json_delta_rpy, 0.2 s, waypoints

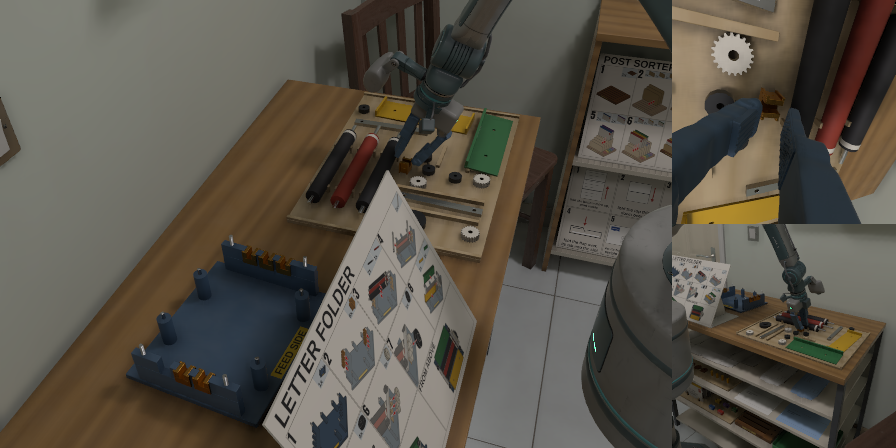R 571 -321 48, 37 -4 -93, 93 -8 37, 23. Base. Camera 275 760 816, 29 -70 -65, -93 -36 -3

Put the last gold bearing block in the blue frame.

{"arm": {"position": {"x": 2.0, "y": -2.1, "z": -0.3}}, "base": {"forward": 0.0, "left": 0.1, "turn_left": 0.0}}
